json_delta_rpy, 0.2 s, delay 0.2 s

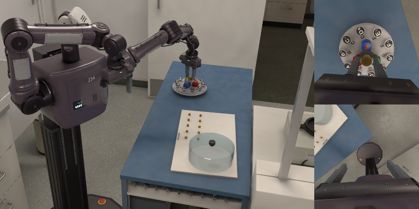R 306 37 1216, 0 0 -100, 0 -100 0, 110. L 81 759 969, 0 0 -100, -100 4 0, 37. Base. Camera 1333 -785 1952, -60 61 -51, 71 71 1

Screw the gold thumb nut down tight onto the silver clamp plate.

{"left": {"position": {"x": 0.0, "y": 0.2, "z": -0.2}, "rotation": {"roll": 0.4, "pitch": -0.1, "yaw": 22.9}}}
